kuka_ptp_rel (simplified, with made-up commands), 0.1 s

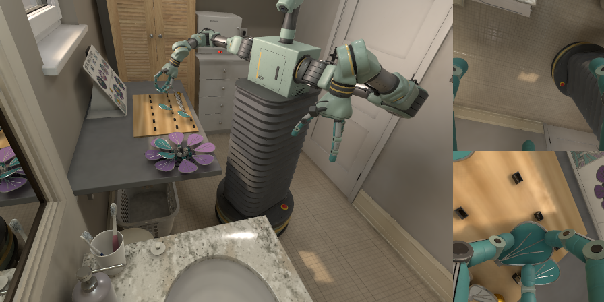R joints 110 94 -117 123 -141 79 -87, 408 -513 99, 44 -17 -88, 11 -97 24, 42, tips 0 -27 146, 27 14 146, -26 15 146. L joints 115 78 -88 104 -141 151 -101, 373 476 276, 0 0 -100, 40 -91 0, 142, tips 0 82 147, 71 -41 147, -71 -41 147. Torso joints 347. Base. Camera 1003 750 645, -55 -60 -58, -78 62 9

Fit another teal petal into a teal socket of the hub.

R: PTP_REL {A1 0.45, A2 -2.25, A3 1.73, A4 0.11, A5 1.11, A6 2.78, A7 -1.24}
R: GRIP(27.7)
